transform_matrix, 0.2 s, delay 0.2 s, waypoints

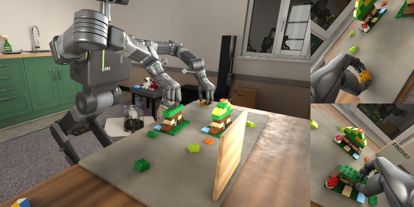R 451 -3 848, 4 0 -100, 100 2 4, 13, tips 15 31 124, 23 59 124, 6 60 123, -10 40 66, -22 39 59. L 454 341 773, 0 0 -100, -92 40 -1, 26, tips 15 -27 124, 24 -67 125, 6 -67 125, -10 -42 56, -22 -42 51. Base. Camera 880 -691 1117, -57 76 -31, 80 60 1
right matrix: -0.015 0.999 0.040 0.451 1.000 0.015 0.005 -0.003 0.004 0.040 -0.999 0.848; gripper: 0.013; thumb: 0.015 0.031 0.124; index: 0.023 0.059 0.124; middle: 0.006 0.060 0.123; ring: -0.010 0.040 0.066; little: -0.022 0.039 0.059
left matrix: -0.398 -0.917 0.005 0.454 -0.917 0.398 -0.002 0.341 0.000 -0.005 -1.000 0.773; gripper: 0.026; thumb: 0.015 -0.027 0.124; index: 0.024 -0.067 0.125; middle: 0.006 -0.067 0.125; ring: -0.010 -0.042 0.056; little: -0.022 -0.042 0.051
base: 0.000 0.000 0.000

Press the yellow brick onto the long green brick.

right matrix: -0.014 1.000 -0.013 0.446 1.000 0.014 0.004 -0.005 0.005 -0.013 -1.000 0.829; gripper: 0.024; thumb: 0.015 0.032 0.124; index: 0.025 0.072 0.127; middle: 0.007 0.069 0.130; little: -0.020 0.039 0.059
left matrix: -0.398 -0.918 0.003 0.455 -0.918 0.398 0.003 0.341 -0.004 -0.001 -1.000 0.772; gripper: 0.011; thumb: 0.017 -0.058 0.112; index: 0.021 -0.051 0.120; middle: 0.005 -0.052 0.119
